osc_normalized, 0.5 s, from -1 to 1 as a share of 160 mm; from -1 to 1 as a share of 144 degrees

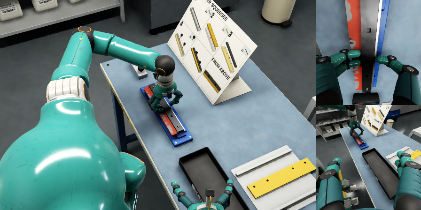R 335 -46 242, 24 86 -45, 96 -26 2, 126, tips 0 -75 146, 12 74 147, -12 74 147. L 349 403 40, 4 2 -100, 98 20 5, 32, tips 0 25 129, 12 -24 130, -12 -24 130. Base. Camera 114 -440 1120, 15 62 -77, 97 -23 1

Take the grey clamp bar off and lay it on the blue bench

[0.000, 0.000, 0.000, 0.000, 0.000, 0.000, -1.00, 0.000, 0.000, 0.000, 0.000, 0.000, 0.000, 0.000, 0.000, 0.000, 0.000, 0.000, 0.000, 0.000, 0.000, 0.000, 0.66, 0.000, -0.032, 0.000, 0.000, 0.030, 0.003, 0.000, 0.032, -0.001, 0.000, 0.000, 0.000]
